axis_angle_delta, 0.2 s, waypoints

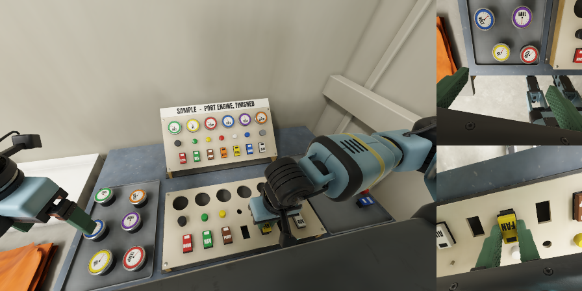R 268 -184 954, 0 0 -100, 1 100 0, 22. L 286 250 1120, -1 0 -100, -24 -97 1, 110. Base. Head -11 44. Camera 115 -16 1431, 71 -14 -69, -20 -98 0

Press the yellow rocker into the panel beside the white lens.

right position: -0.1 -0.1 -1.3; gripper: 0.9
left position: 0.0 0.0 0.0
base: 0.0 0.0 0.0
head: 0.0 -0.1
